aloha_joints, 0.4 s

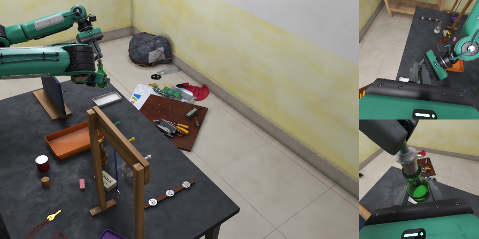R joints 88 33 -126 93 5 -34 -75, 738 -151 174, 77 28 -57, 35 -94 1, 52. L joints 62 -11 -29 45 -118 86 110, 730 -152 302, -10 -70 -71, -98 20 -6, 7. Torso joints 784. Base. Camera -148 -1322 1081, 62 48 -62, 64 -76 6
[1.086, -0.193, -0.499, 0.780, -2.051, 1.504, 1.913, 0.06, 1.539, 0.581, -2.204, 1.618, 0.081, -0.585, -1.300, 0.47, 0.784, 0.000, 0.000, 0.000]

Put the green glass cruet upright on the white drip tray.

[1.072, -0.193, -0.507, 0.759, -2.051, 1.482, 1.888, 0.00, 1.539, 0.581, -2.204, 1.619, 0.080, -0.586, -1.300, 0.38, 0.784, 0.000, 0.000, 0.000]
